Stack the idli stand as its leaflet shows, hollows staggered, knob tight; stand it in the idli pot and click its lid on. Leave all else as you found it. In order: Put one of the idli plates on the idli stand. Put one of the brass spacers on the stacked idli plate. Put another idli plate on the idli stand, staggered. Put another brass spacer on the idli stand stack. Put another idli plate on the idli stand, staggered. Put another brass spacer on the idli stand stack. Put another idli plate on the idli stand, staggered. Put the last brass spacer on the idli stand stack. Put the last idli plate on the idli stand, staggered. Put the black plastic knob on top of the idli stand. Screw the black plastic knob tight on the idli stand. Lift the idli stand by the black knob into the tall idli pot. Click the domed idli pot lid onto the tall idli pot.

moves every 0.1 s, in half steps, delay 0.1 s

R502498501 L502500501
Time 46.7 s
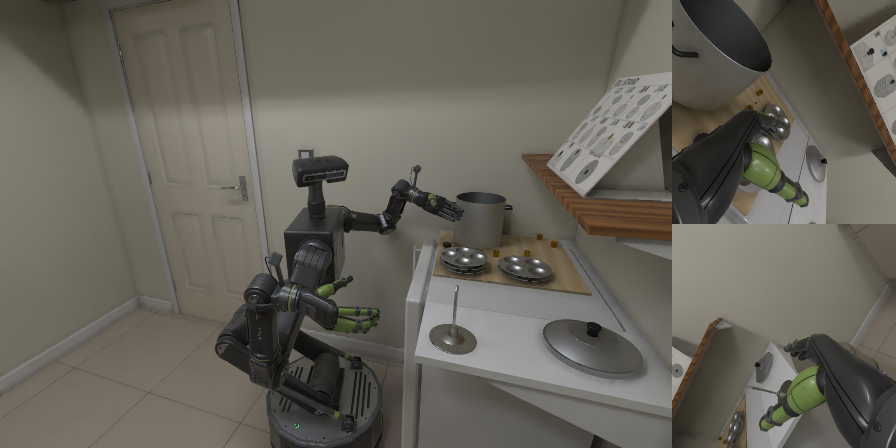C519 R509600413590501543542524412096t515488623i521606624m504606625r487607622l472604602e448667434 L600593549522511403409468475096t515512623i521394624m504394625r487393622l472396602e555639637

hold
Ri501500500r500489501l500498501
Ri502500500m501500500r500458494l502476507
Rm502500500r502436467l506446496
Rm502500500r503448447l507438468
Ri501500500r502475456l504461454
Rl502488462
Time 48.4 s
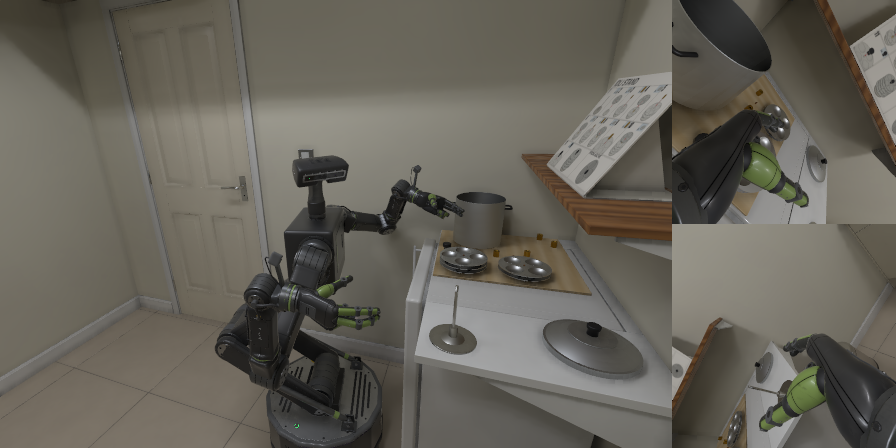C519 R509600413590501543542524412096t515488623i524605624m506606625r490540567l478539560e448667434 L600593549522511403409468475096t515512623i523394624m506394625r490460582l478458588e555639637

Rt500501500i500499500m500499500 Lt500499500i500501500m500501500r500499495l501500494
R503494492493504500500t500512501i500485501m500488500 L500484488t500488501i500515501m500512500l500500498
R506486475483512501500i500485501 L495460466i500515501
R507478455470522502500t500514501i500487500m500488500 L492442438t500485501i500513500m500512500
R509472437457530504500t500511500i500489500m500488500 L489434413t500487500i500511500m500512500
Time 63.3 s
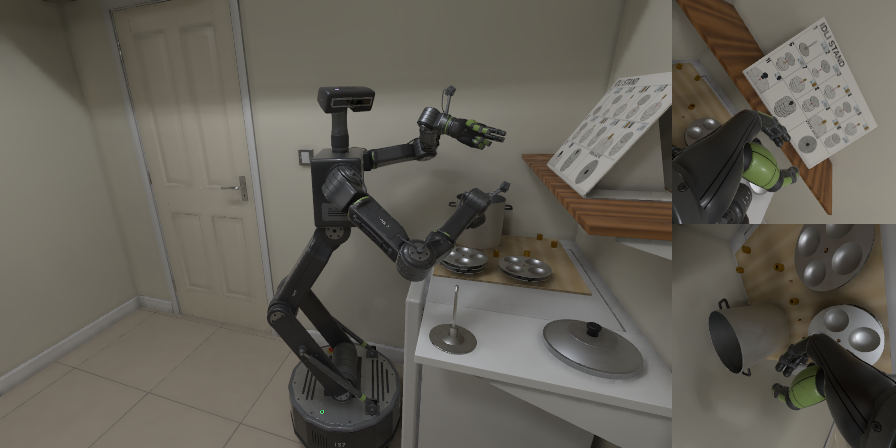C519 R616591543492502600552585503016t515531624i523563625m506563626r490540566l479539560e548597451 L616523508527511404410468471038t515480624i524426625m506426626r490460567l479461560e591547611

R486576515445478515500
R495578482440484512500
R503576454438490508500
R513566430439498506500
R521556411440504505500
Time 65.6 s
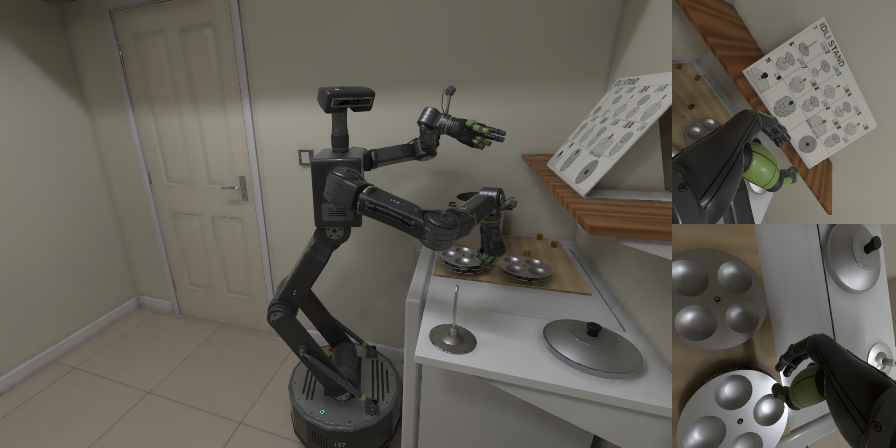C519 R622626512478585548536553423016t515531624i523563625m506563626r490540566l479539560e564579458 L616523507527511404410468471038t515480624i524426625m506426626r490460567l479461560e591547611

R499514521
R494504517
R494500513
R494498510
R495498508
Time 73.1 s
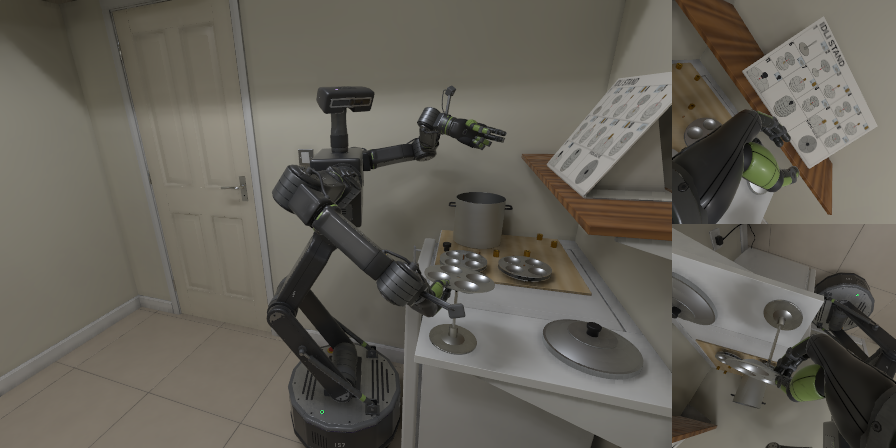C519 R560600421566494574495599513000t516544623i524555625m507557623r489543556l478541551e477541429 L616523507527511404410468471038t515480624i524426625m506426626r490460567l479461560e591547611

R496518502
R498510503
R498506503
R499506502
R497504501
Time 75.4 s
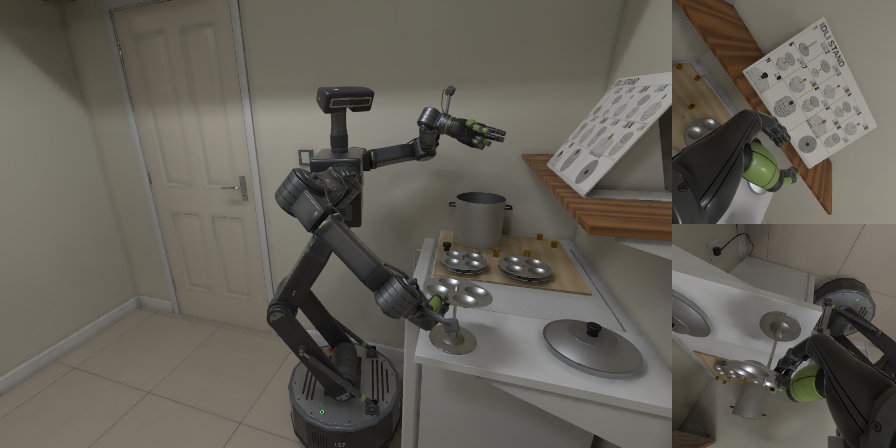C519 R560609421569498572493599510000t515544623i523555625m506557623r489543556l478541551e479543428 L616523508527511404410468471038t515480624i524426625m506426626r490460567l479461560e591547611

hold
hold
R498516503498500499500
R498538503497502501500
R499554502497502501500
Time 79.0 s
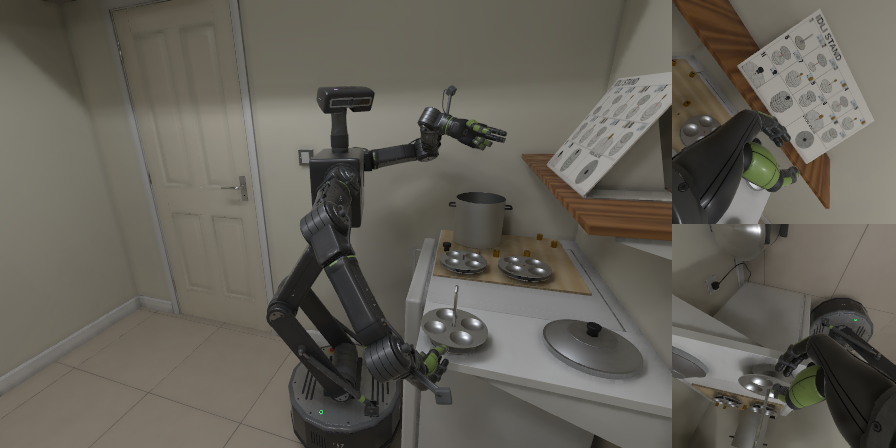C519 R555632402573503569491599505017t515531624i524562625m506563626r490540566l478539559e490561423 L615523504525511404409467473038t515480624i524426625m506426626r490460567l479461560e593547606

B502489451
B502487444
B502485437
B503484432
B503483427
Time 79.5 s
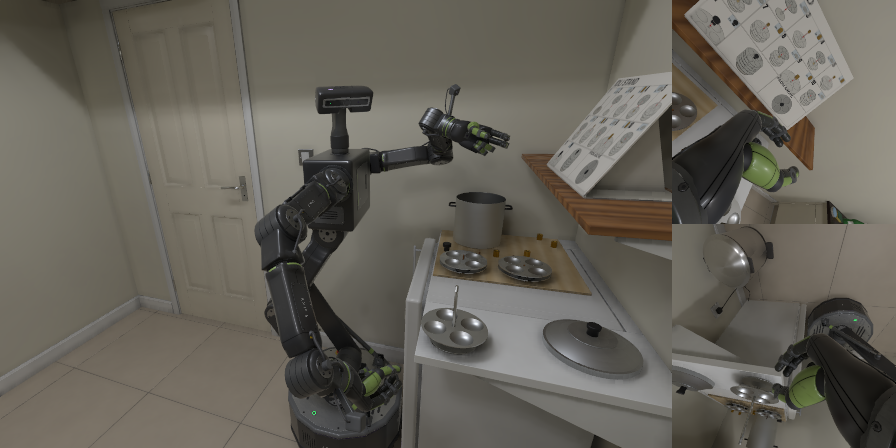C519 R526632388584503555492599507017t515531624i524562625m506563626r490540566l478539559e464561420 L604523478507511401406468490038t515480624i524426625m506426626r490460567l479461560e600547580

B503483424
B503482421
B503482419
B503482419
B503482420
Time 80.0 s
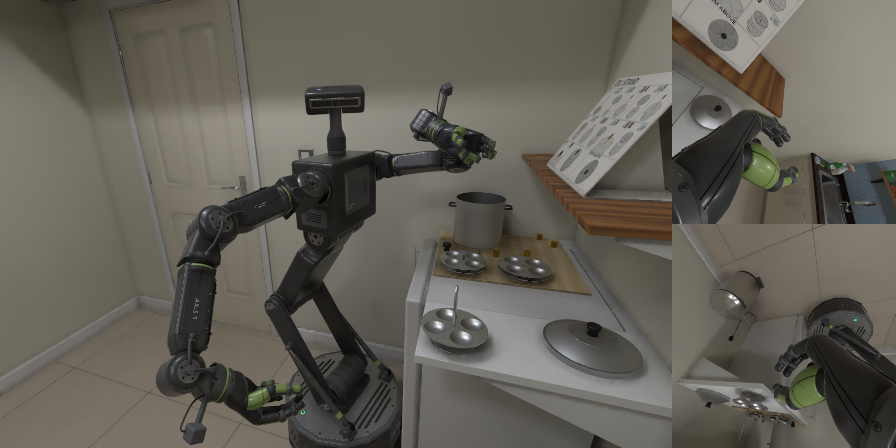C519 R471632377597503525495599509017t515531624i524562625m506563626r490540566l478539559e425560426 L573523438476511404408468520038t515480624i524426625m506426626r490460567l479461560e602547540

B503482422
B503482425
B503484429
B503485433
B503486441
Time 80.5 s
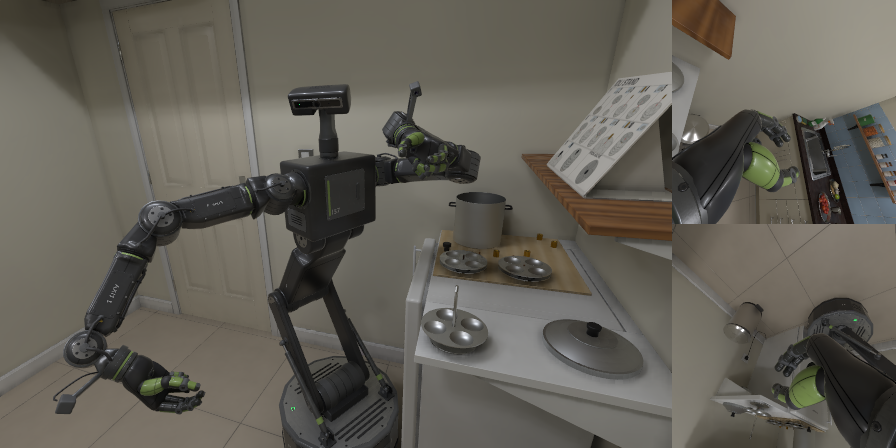C519 R419633382600503496497599510017t515531624i524562625m506563626r490540566l478539559e390560443 L534523411449511415417468546038t515480624i524426625m506426626r490460567l479461560e593547501

B503488448
B502490454
B501492462
B501494472
B501496482
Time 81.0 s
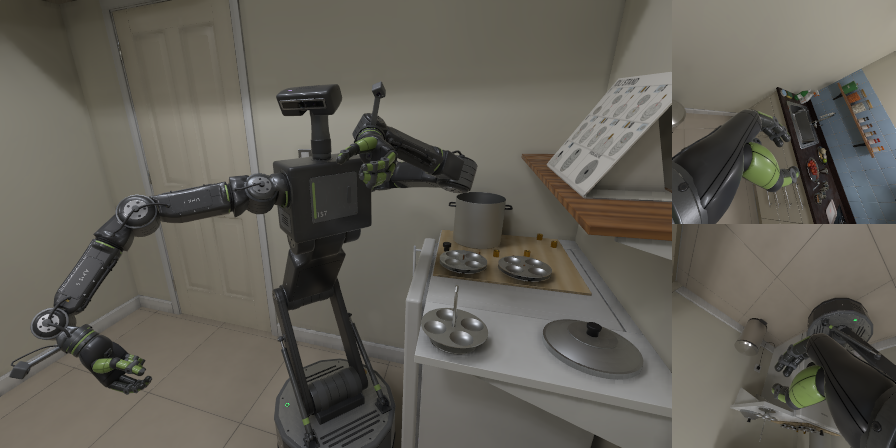C519 R387633394597503477499599511017t515531624i524562625m506563626r490540566l478539559e370560459 L506523400433511426427468561038t515480624i524426625m506426626r490460567l479461560e580547477

B501497491
hold
hold
hold
hold
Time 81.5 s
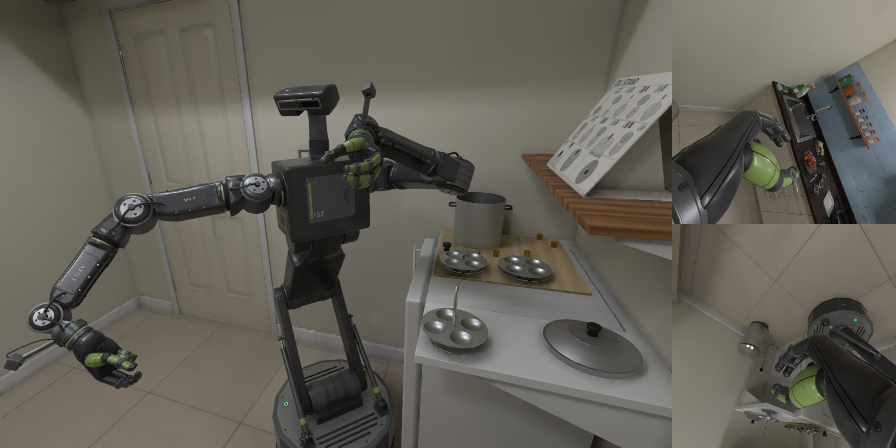C519 R382632396597503474500599511017t515531624i524562625m506563626r490540566l478539559e367560462 L500523399431511428430467563038t515480624i524426625m506426626r490460567l479461560e577547473

hold
hold
hold
hold
L504498505499500502500
L509500513495504511500e516508508
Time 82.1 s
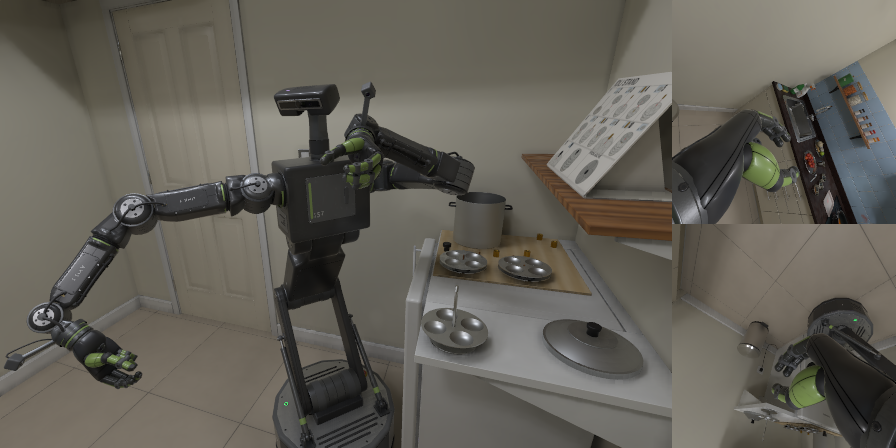C519 R382632396597503474500599511017t515531624i524562625m506563626r490540566l478539559e367561462 L500523399431511429430468563038t515480624i524426625m506426626r490460567l479461560e577547473

L512504522489508524500e536522518
L522508533484514540500e544554523
Re502506497 L529510540481520549500e548594528
L534508540480524554500e535624531
L535506539480528554500
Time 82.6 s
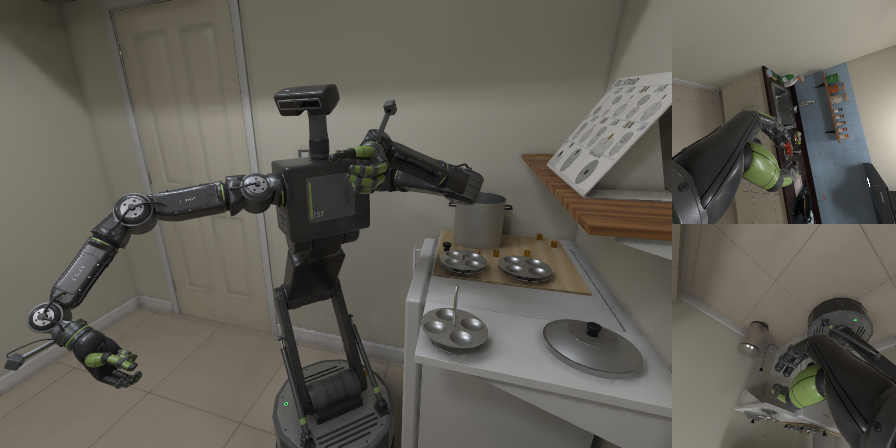C519 R382632396597503474500599511017t515531624i524562625m506563626r490540566l478539559e367560462 L504524405425483436446458573038t515480624i524426625m506426626r490460567l479461560e587559478

L537504535480530554500
L538504534481532552500
L539504532484534551500e492612547
L541504528485536550500e476608542
L543506525487538551500e488576542
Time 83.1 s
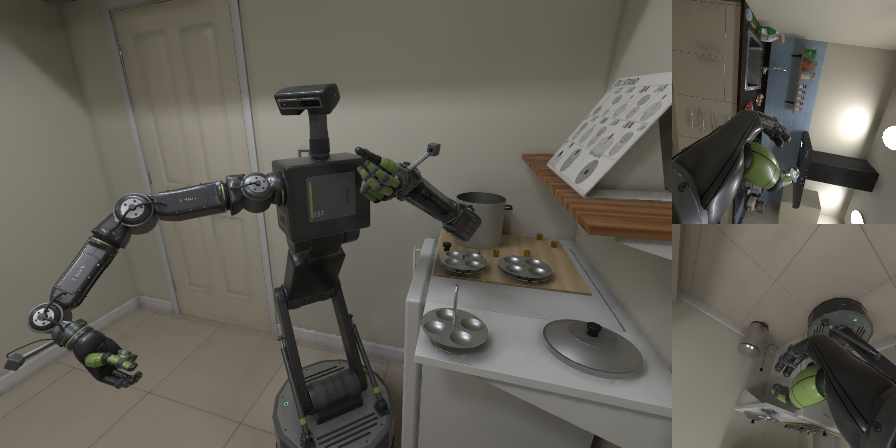C519 R382632396597503474500599511017t515531624i524562625m506563626r490540566l478539559e367561462 L514524414429442460487455589038t515480624i524426625m506426626r490460567l479461560e591590491

L544506523489538550500
L548508518493540548500
L547510516493542548500
L550512515496542547500
L549514512499544547500
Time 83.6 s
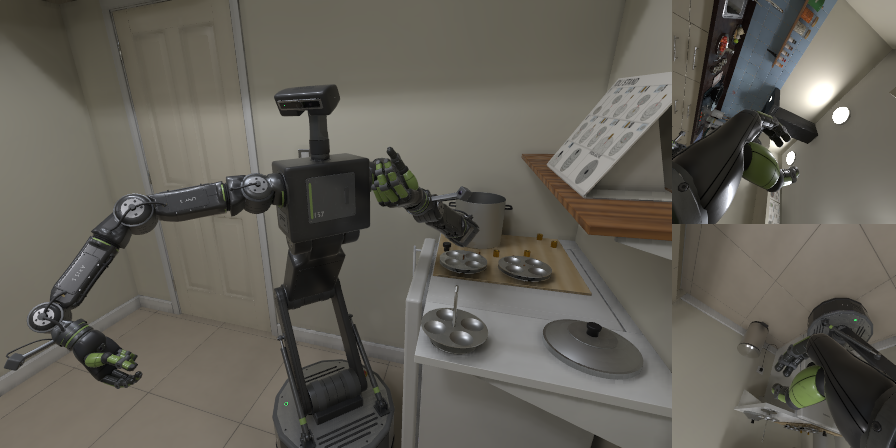C519 R382632396597503474500599511017t515531624i524562625m506563626r490540566l478539559e367561462 L528525420459409490542472586038t515480624i524426625m506426626r490460567l479461560e597595502

L546514510500544545500
L545516507502542546500
L548520507503542547500
L551524506508542548500e485530502
L552526504508538548500e479540503
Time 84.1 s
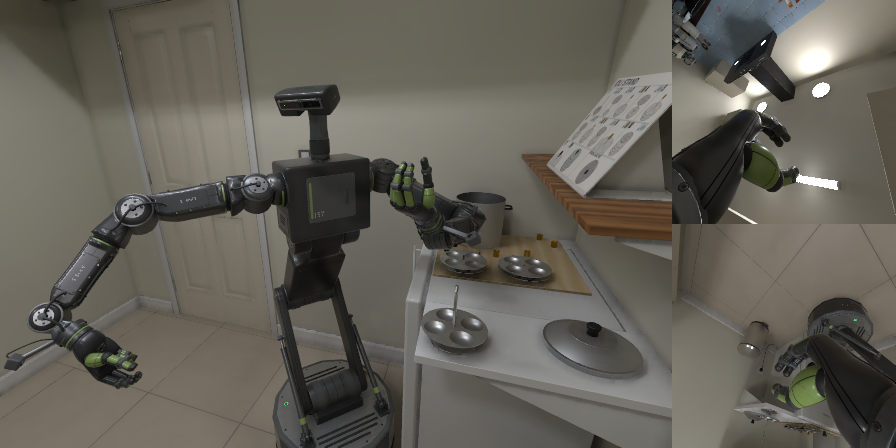C519 R382632396597503474500599511017t515531624i524562625m506563626r490540566l478539559e367561462 L542530422500400498579498561038t515480624i524426625m506426626r490460567l479461560e601591503

L554528504508536550500e480538506
L557532503509536553500
L562532504509532553500
L567536507508528555500
L572538510508526558500
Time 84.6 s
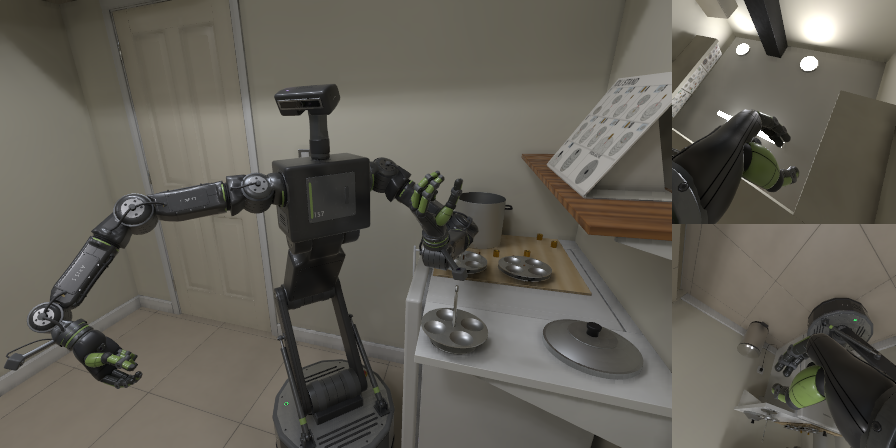C519 R382632396597503474500599511017t515531624i524562625m506563626r490540566l478539559e367561462 L558538422539409484588532535038t515480624i524426625m506426626r490460567l479461560e596600506

L577540513507522559500
L584542518505518560500
L590544522502512560500
L596544528499508561500
L601546535497502560500
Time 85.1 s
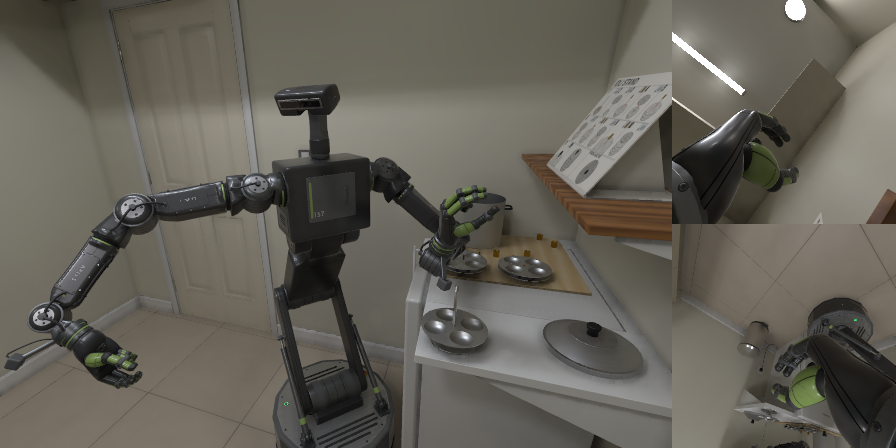C519 R382632396597503474500599511017t515531624i524562625m506563626r490540566l478539559e367561462 L583552424578447466561577520038t515480624i524426625m506426626r490460567l479461560e594609515

L601546543495498556500
L602546548490494553500
L603544554486490548500e500512533
L600542559484488544500e505506534
L598542562481486540500
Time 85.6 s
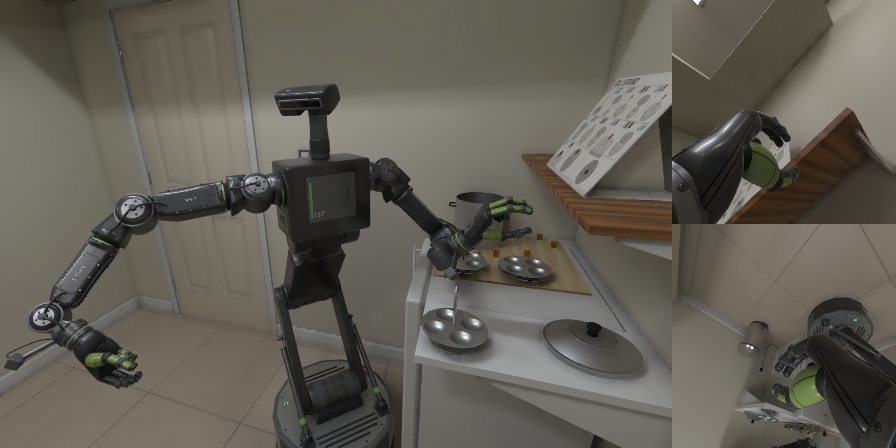C519 R382632396597503474500599511017t515531624i524562625m506563626r490540566l478539559e367561462 L611567436595490470515598513038t515480624i524426625m506426626r490460567l479461560e593615526

L597542567482484536500
L595542570481482533500
L592542575478482531500
L591542577476482527500e504500535
L589540580475480524500e504498535
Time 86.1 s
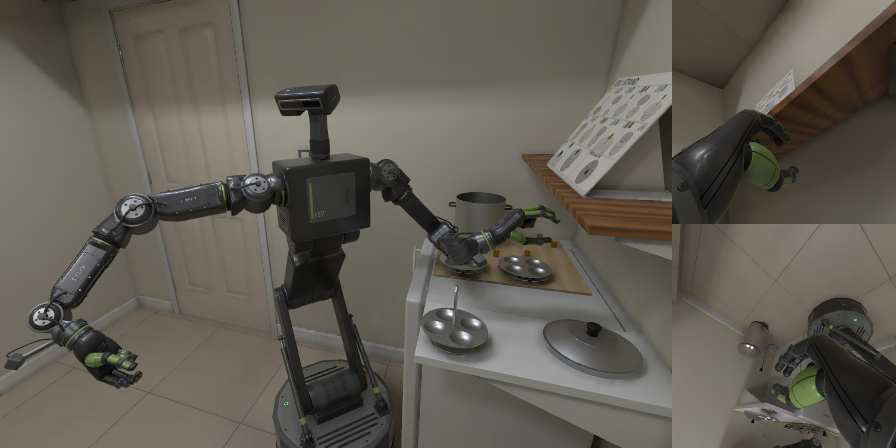C519 R382632396597503474500599511017t515531624i524562625m506563626r490540566l478539559e367561462 L637581454597518482480598493038t515480624i524426625m506426626r490460567l479461560e593616536

L587540584473480523500e499500535
L585542587473480521500e497502534
L582542590472478518500e497500534
L580542591472478518500
L577540591470480517500
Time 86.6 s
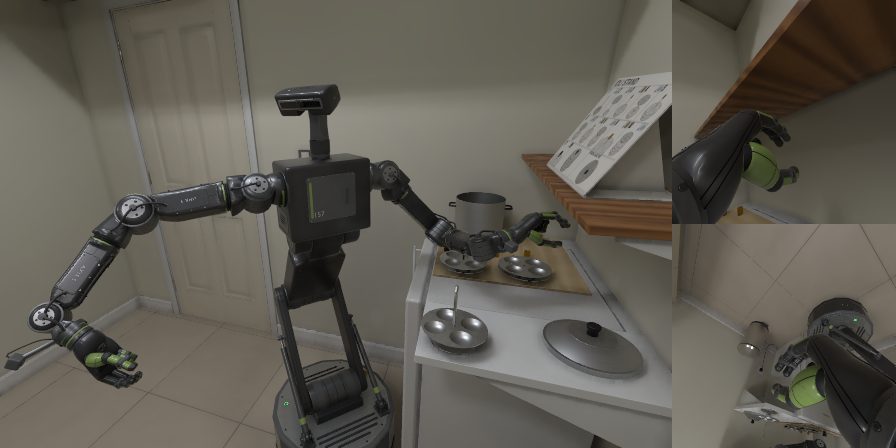C519 R382632396597503474500599511017t515531624i524562625m506563626r490540566l478539559e367561462 L660594477593535492465586464038t515480624i524426625m506426626r490460567l479461560e593616547

L574542592469480516500
L569538589473480513500
L542524557483488508500e500498514
hold
L503498502500498500500
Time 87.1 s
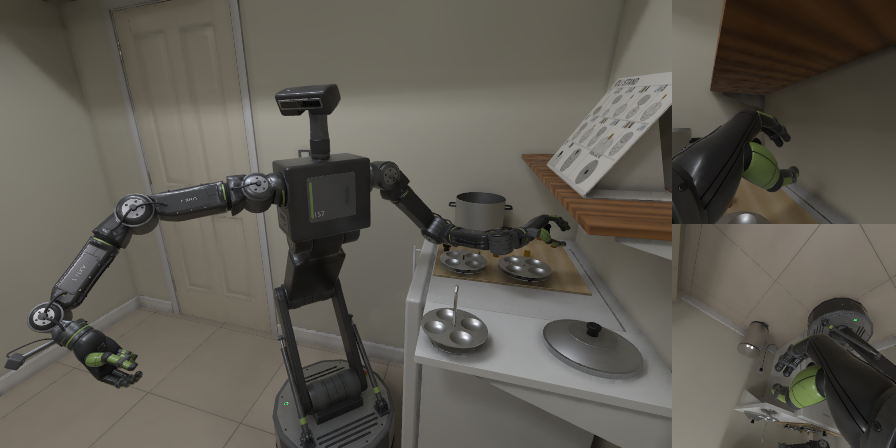C519 R382632397597503474500599511017t515531624i524562625m506563626r490540566l478539559e367561461 L677604500589545497463569438038t515480624i524426625m506426626r490460567l479461560e592616553

hold
hold
L530518543487492506500
L558536584472482511500
L568544602466478512500
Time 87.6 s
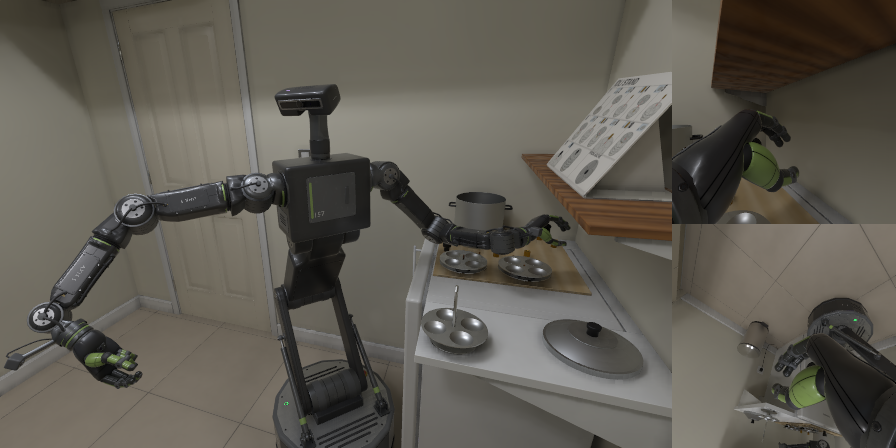C519 R382632396597503474500599511017t515531624i524562625m506563626r490540566l478539559e367561461 L679606503589546498464566434038t515480624i524426625m506426626r490460567l479461560e592616554

L564544605466478512500e500496514
L563544606466478512500e503492514
L561542605465478511500e507492507
L558542606465476511500
L556540609464474512500
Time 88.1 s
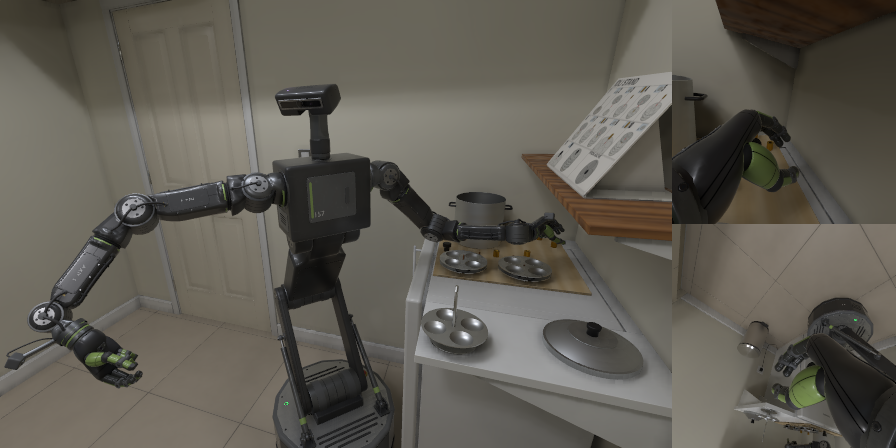C519 R382632397597503474500599510017t515531624i524562625m506563626r490540566l478539559e367561461 L696618531583555499474537411038t515480624i524426625m506426626r490460567l479461560e592616557

L555540611464474512500
L551540606466474512500
L540530587472476511500
L529520563479482508500
L514510535
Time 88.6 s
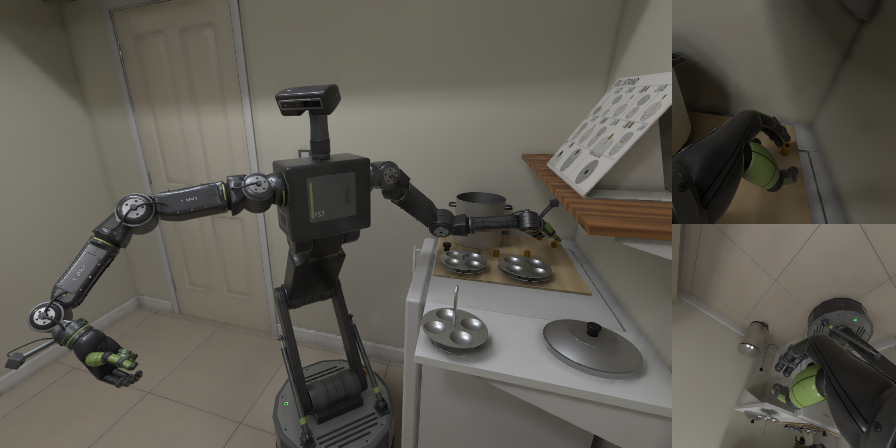C519 R382632397597503474500599510017t515531624i524562625m506563626r490540566l478539559e367561461 L709629557578563498492507401038t515480624i524426625m506426626r490460567l479461560e598610555

hold
L499496502500498500500
hold
hold
L518508513
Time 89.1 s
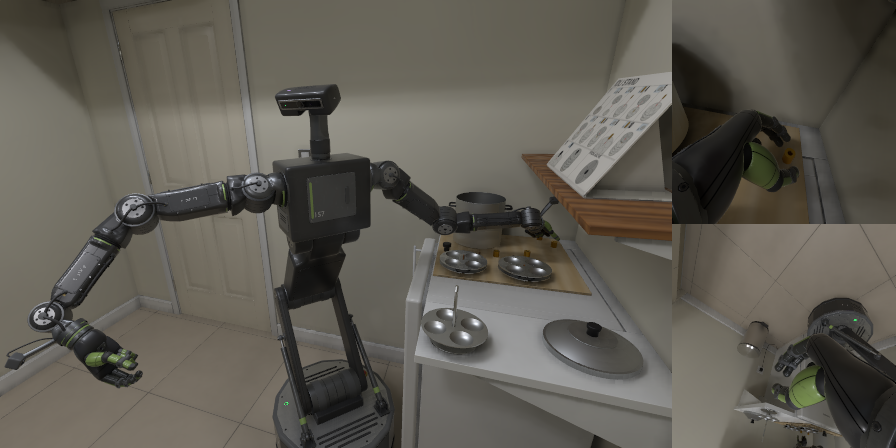C519 R382632397597503474500599510017t515531624i524562625m506563626r490540566l478539559e367561461 L711631563577564498498500400038t515480624i524426625m506426626r490460567l479461560e600608554

L533518526
L527528522
L511532512
L502534504
L500528500
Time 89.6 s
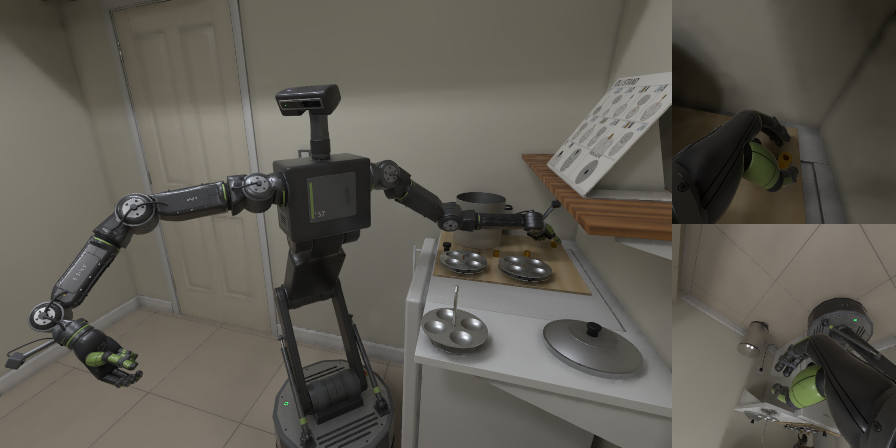C519 R382632397597503474500599510017t515531624i524562625m506563626r490540566l478539559e367561461 L716636567577564499498500400038t515480624i524426625m506426626r490460567l479461560e603603552

L498518499
hold
hold
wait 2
L499500502
L497500501
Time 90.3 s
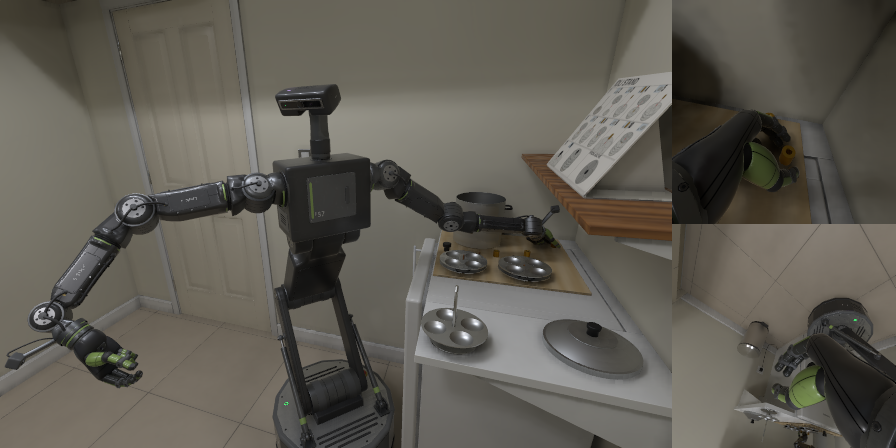C519 R382632397597503474500599510017t515531624i524562625m506563626r490540566l478539559e367561461 L716641567577564499498500400038t515480624i524426625m506426626r490460567l479461560e604603551

hold
hold
hold
Lt500488500i500511500m500513499
hold
Lt500489500i500512500m500508500
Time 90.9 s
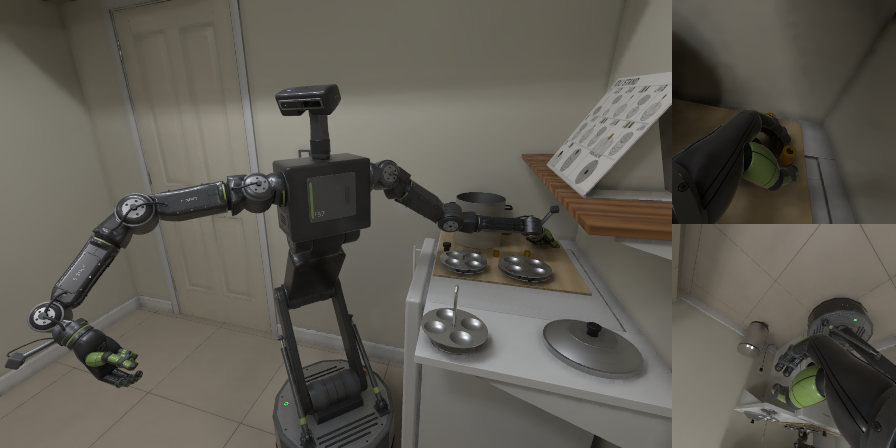C519 R382632397597503474500599510017t515531624i524562625m506563626r490540566l478539559e367561461 L716641567577564499498500400028t515475625i524431625m507432626r490460567l479461560e603604551

Lt500496500i500505500m500504500
Lt500496498i500502499m500503499r500500499l500500499
Lt502485494i499507497m499508496r500500497l500500498
L500494500t503476491i498510496m499510495l501500497
L500482500t502478492r500500497
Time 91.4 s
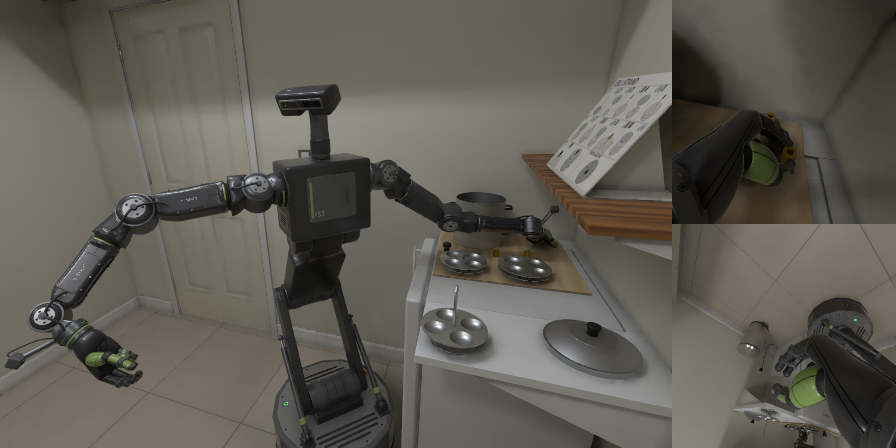C519 R382632397597503474500599510017t515531624i524562625m506563626r490540566l478539559e367561461 L716641567577564499499500400016t515469624i524437625m506439625r490460566l478461559e603604551

L500474500t503476491i498512496m500511496r500500497l501499497
L500472500m500511495r500500497
L500464500t503476491i498513496m500512495r500500497l501500498e500494514
L500450500t502477491r500500497l500500498
L500446500t502479492i498512496m499511495l500500498
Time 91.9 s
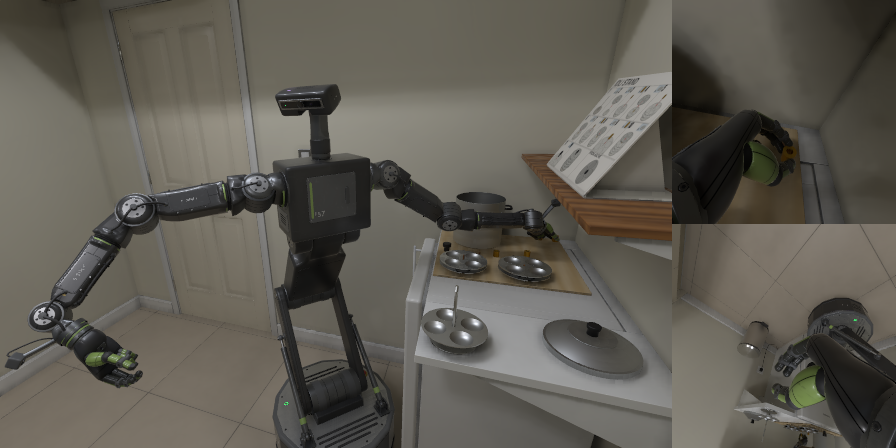C519 R382632397597503474500599510017t515531624i524562625m506563626r490540566l478539559e367561461 L716633567577564499498500400014t515467624i524438625m507439625r490460561l479460555e603603553

L500458500t502480493i499511496m499510496r500499497l500500498
L502474501t502482494i499510497m499509496l500499498
L502488501t502483494i499509497m499508496r500499498
Lt502484495m499508497r500499498
Lt502485495i498508497m499507497l500499499
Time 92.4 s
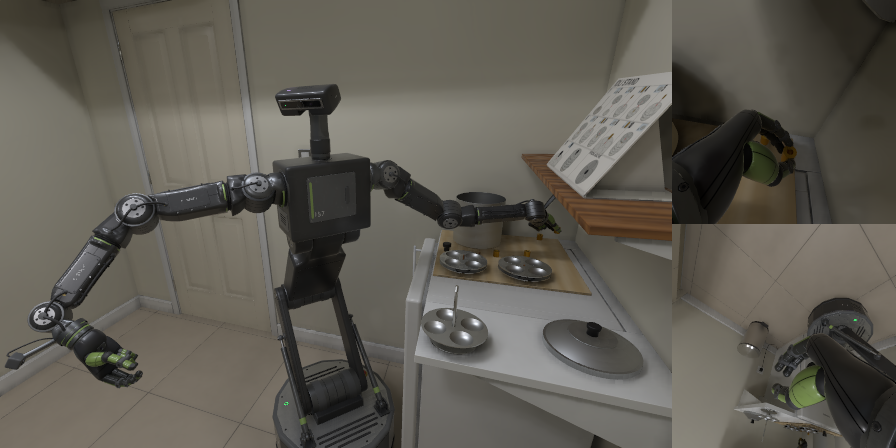C519 R382632397597503474500599510017t515531624i524562625m506563626r490540566l478539559e367561461 L716625567577564498498500400014t515468624i524438625m506439625r490459557l478459552e604602555

Lr500499499
L488498490500508500500r499498499
L469494471499518502500t502484495
L446490451501530503500t502483494i499510497m500508496
L426484434502542501500t502482494e432556551
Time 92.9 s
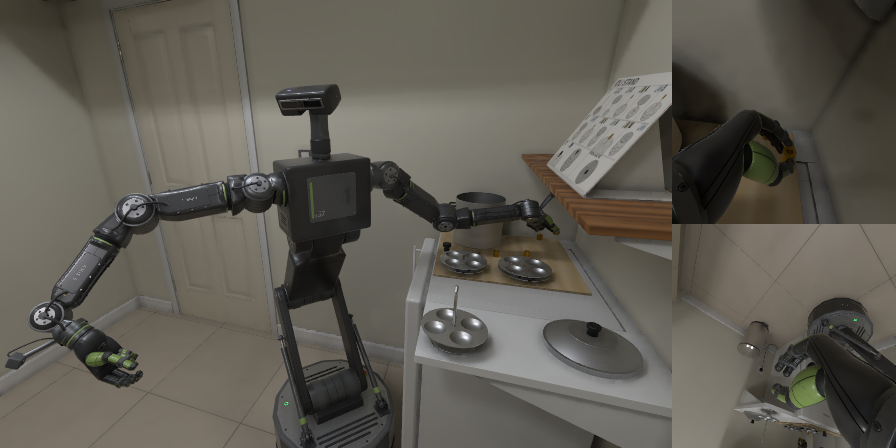C519 R382632397597503474500599510017t515531624i524562625m506563626r490540566l478539559e367561461 L712625562576565491489499401015t515468624i523437625m506439625r490457556l478458551e600606558

L413484424500550500500e428550558
L412482418499554502500i498510497e432538554
L413482416501554503500e441526548
L413482416501554503500e448514545
L414482415499554502500e455506545
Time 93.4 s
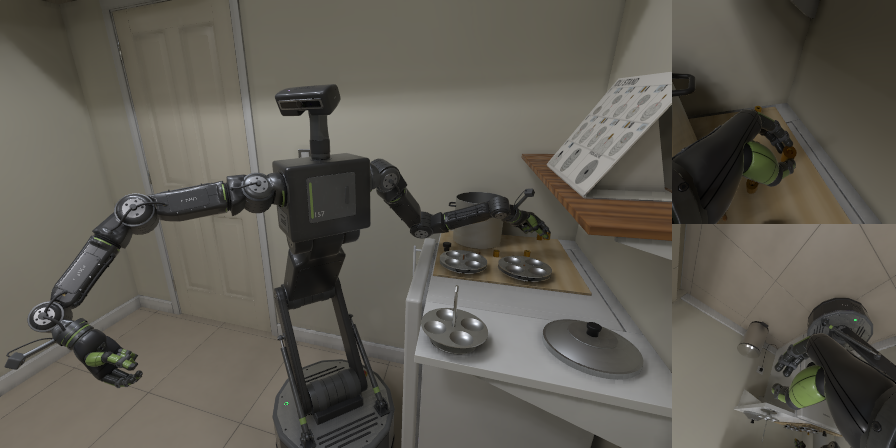C519 R382632397597503474500599510017t515531624i524562625m506563626r490540566l478539559e367561462 L688620540564565459446501416014t515468624i524438625m506439625r489457556l478458551e583618571

L416482416499554502500e464500541
L415484413501554503500e473494539
L415482413499556502500e482486536
L415482413499556502500e489482533
L416482411499556502500e499480528
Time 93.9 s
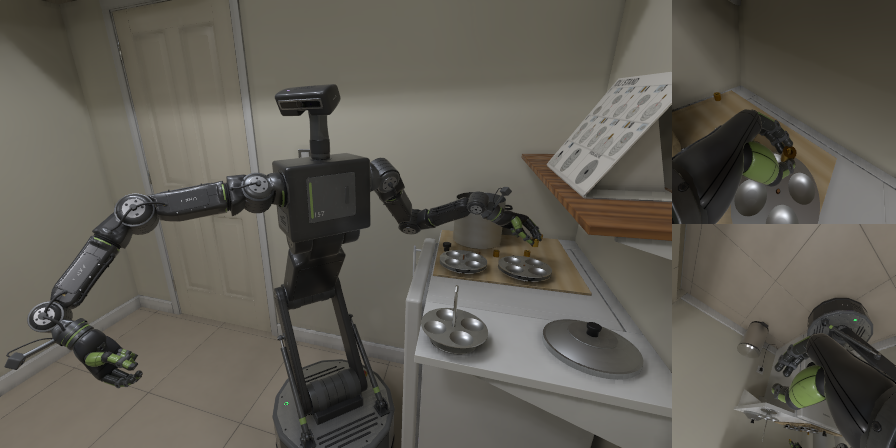C519 R382632397597503474500599510017t515531624i524562625m506563626r490540566l478539559e367561462 L663614516536566434412501452014t515468624i524438625m506439625r489457556l478458551e573617582

L418482412501554503500e509476523
L418482412501554503500e520474517
L418480410500556500500e529472511
L418480410500556500500e537470502
L419480411499554502500e546466494
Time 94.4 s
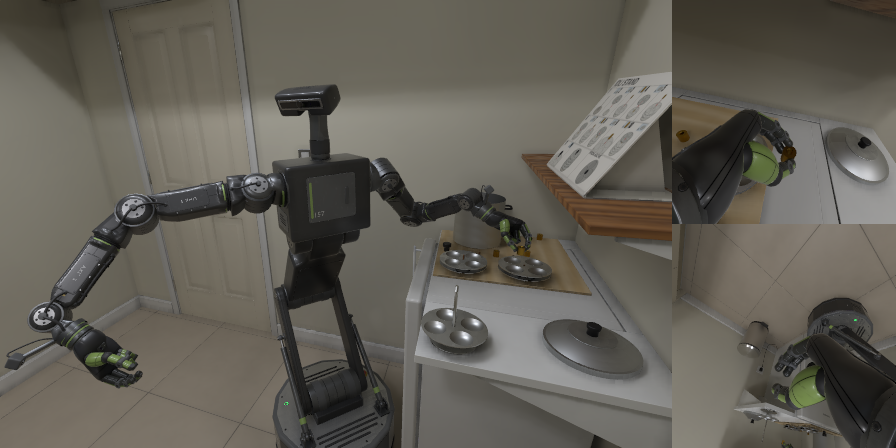C519 R382632397597503474500599510017t515531624i524562625m506563626r490540566l478539559e367561461 L639609492500567426400501501014t515468624i524438625m506439625r489457556l478458551e576611587

L419482411499554502500
L419482408499554502500
L419480408500554500500
L417480407500554500500
L417480407499554502500
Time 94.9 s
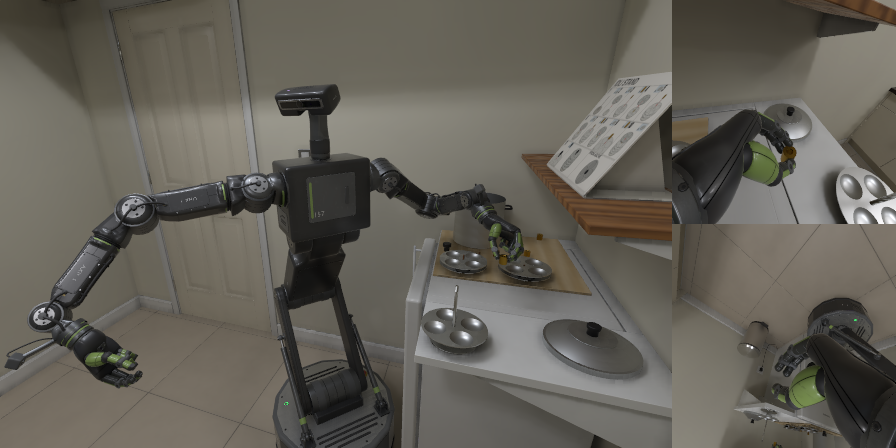C519 R382632397597503474500599510017t515531624i524562625m506563626r490540566l478539559e367561461 L614604468465567435413501549014t515468624i524438625m506439625r489457556l478458551e591602582

L426482415500550500500e576428439
L440484431500542500500
L450484440500534500500e537476434
L450484437500534500500e515532410
L439484428499540502500e502558385
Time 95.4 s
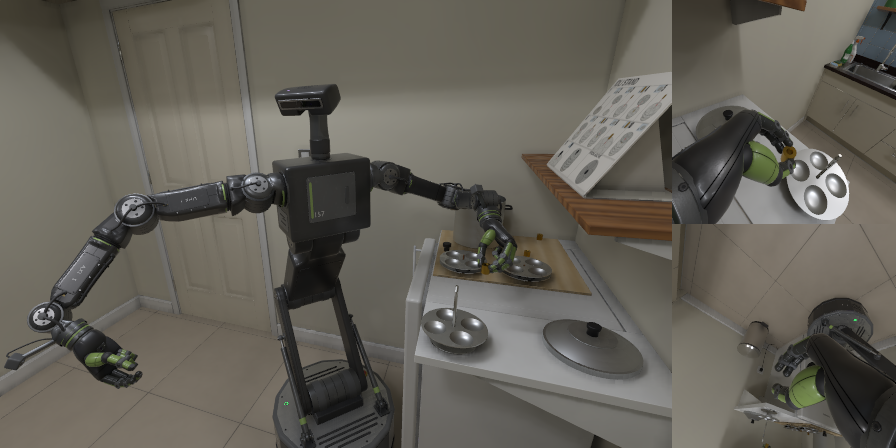C519 R382632396597503474500599510017t515531624i524562625m506563626r490540566l478539559e367561461 L595600448442568455440501580014t515468624i524438625m506439625r489457556l478458551e608588566

L436484429499540502500
L450484445498530499500
L471488467498518499500
L489494488
hold
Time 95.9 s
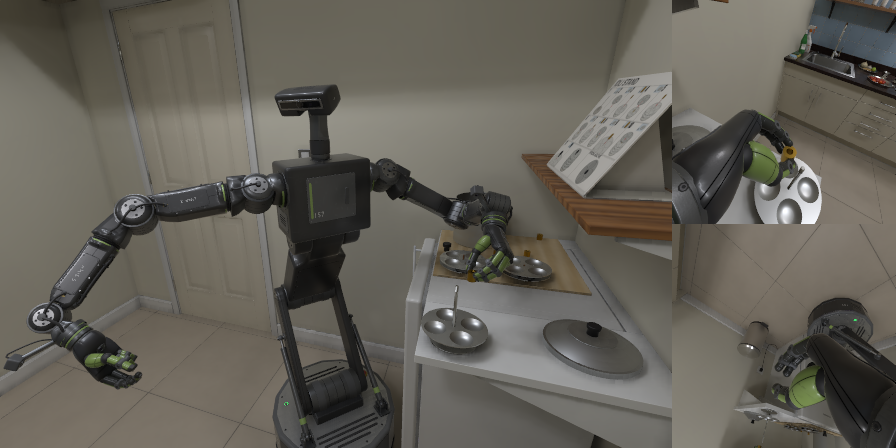C519 R382633396597503474500599511017t515531624i524562625m506563626r490540566l478539559e367561462 L581597434431567473464501593014t515468624i524438625m506439625r489457556l478458551e608598540

hold
L502498504
hold
hold
L502498504
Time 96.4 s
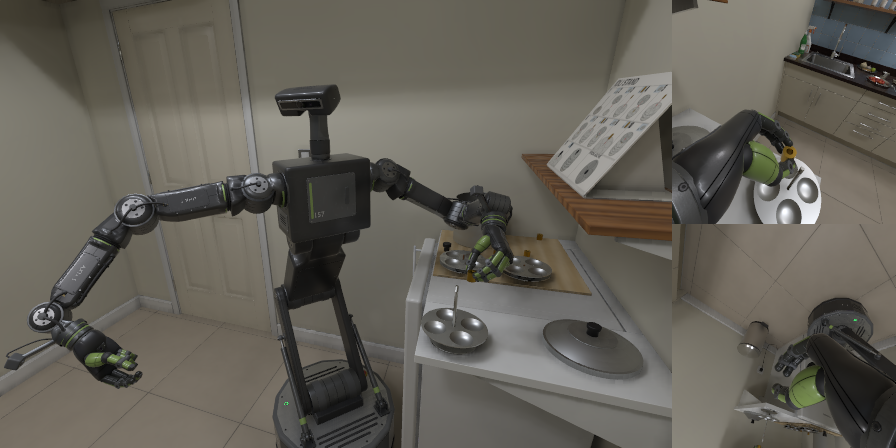C519 R382632396597503474500599511017t515531624i524562625m506563626r490540566l478539559e367561462 L581597434432567472463501593014t515468624i524438625m506439625r489457556l478458551e608598540

hold
hold
hold
L482498505498500499500
L462500507497500498500t503483494m499508497
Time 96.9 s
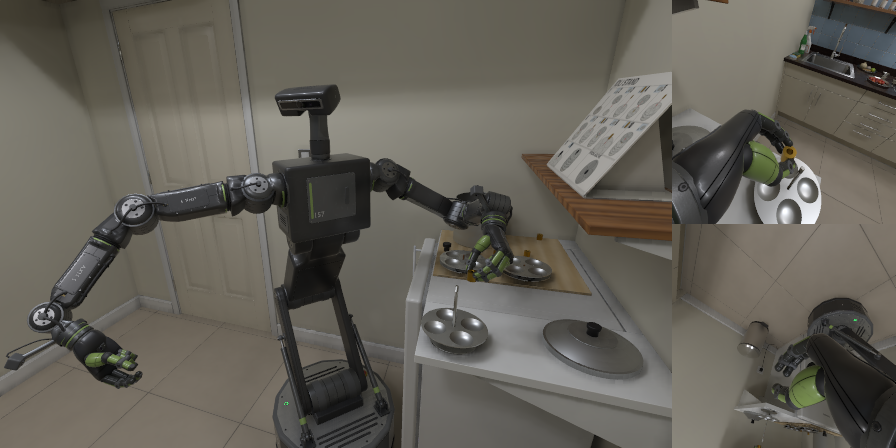C519 R382632396597503474500599511017t515531624i524562625m506563626r490540566l478539559e367561462 L581597434432567472463502593014t515468624i524438625m506439625r489457556l478458551e608598540

L461502509
L471504508497500501500
L485510505
L496516502
L501514503
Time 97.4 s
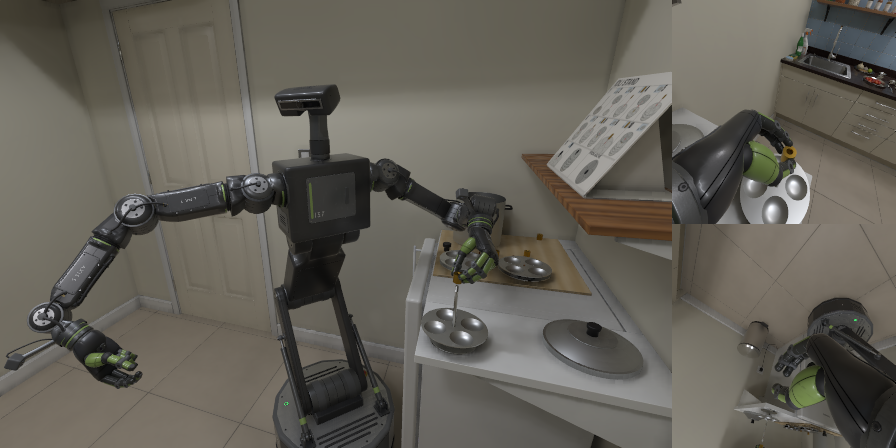C519 R382632396597503474500599511017t515531624i524562625m506563626r490540566l478539559e367561462 L573599435432567471463504593014t515468624i523438625m506439625r489457556l478458551e606600542

L501510503
L501508503
L501508503
L503508502
L503510502
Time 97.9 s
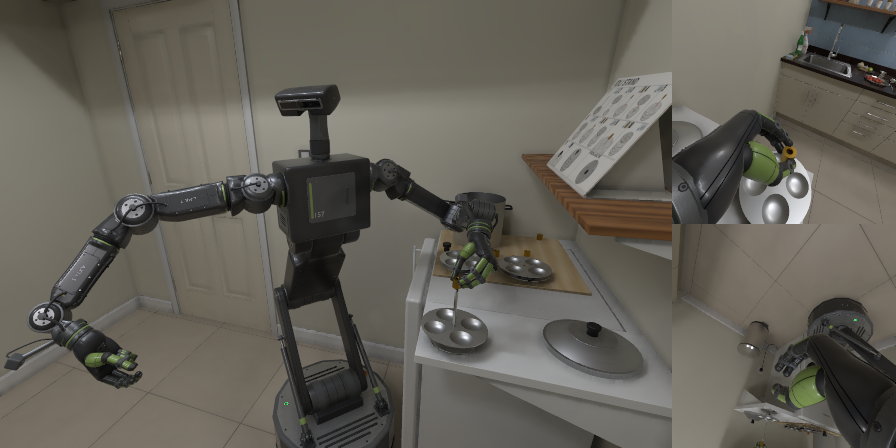C519 R382632396597503474500599511017t515531624i524562625m506563626r490540566l478539559e367561462 L573602435432567471463504593014t515468624i523438625m506439625r489457556l478458551e606601543

L501506503
hold
hold
Lt501483494i498511496m500507497
L501500503
L501516503
